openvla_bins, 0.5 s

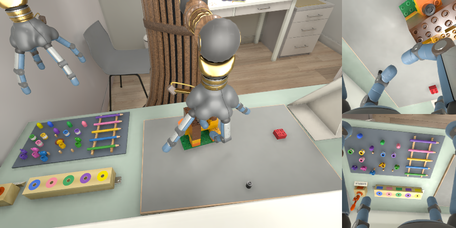R -409 -147 656, 9 70 71, 82 35 -45, 195, tips 0 -110 179, 109 0 179, 0 109 179, -109 0 179. L 116 54 563, 8 70 71, -44 -61 66, 19, tips 0 20 163, 143 0 160, 0 -19 163, -144 0 159. Base. Camera 595, -9 -70 -71

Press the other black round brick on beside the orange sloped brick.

128 128 128 128 128 128 255 128 128 128 128 128 128 128 128 128 128 128 128 191 185 97 125 129 128 26 128 128 128 129 128 127 128 128 128 128 128 128 128 128 128
